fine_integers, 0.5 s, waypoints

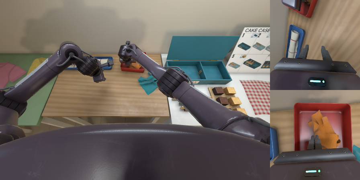R 691 41 31, 44 -10 -89, -6 -99 8, 3. L 507 201 126, 44 0 -90, -87 -26 -42, 44. Base. Head 0 62. Camera 121 3 656, 47 0 -88, 0 -100 0
69086,4136,3130,29658,-568,6902,271,50742,20140,12557,-22381,17239,-5169,4396,0,0,0,1,10817

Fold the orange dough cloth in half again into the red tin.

69051,4222,3003,29746,-581,6928,2972,50761,20118,12550,-22382,17242,-5170,4396,4,21,-3,-7,10806
